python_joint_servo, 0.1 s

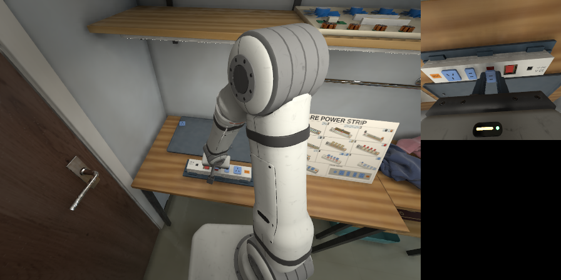R joints -28 20 142 -87 12 -60, 424 139 79, 35 -4 -94, 13 99 0, 22. Torso joints 456. Base. Camera 3 153 726, 67 2 -74, 4 -100 0
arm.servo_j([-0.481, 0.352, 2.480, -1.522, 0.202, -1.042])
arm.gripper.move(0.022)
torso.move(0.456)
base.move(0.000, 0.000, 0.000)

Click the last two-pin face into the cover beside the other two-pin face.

arm.servo_j([-0.479, 0.362, 2.477, -1.543, 0.200, -1.021])
arm.gripper.move(0.000)
